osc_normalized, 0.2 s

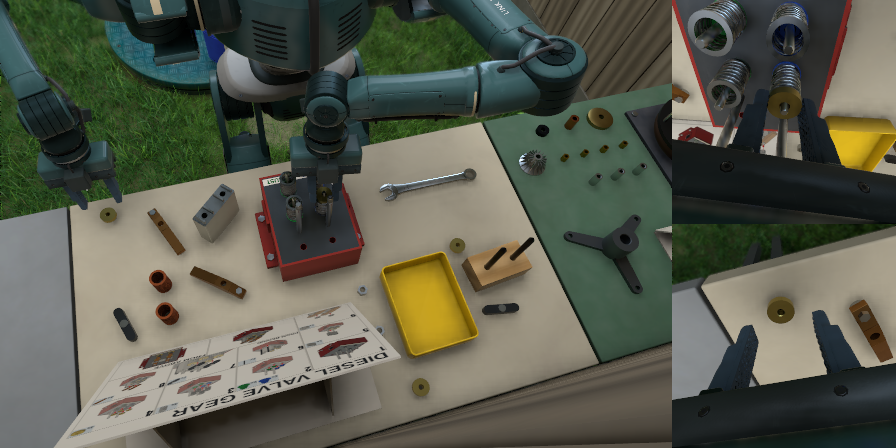R 185 -421 59, 17 0 -99, 1 100 0, 52. L 320 -24 138, 18 -4 -98, 18 98 -1, 29. Base. Camera 711 -156 881, -40 16 -90, 28 96 5

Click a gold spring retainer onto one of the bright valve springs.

[0.000, 0.000, 0.000, 0.000, 0.000, 0.000, 0.06, 0.000, -0.006, 0.050, 0.000, 0.000, 0.000, 0.68, 0.000, 0.000, 0.000]
